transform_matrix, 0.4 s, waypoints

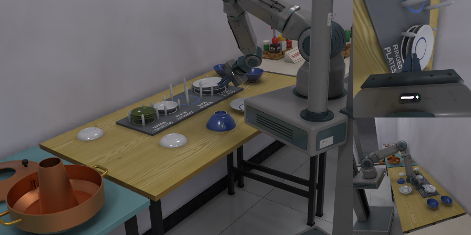R 659 -31 50, 72 24 -66, 62 22 75, 3. Base. Camera -896 1017 679, 82 -43 -38, -49 -87 -8
matrix: -0.326 0.618 0.715 0.659 0.945 0.222 0.239 -0.031 -0.011 0.754 -0.656 0.050; gripper: 0.003
base: 0.000 0.000 0.000

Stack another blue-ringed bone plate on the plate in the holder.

matrix: -0.327 0.619 0.715 0.659 0.945 0.224 0.238 -0.031 -0.012 0.753 -0.658 0.049; gripper: 0.018
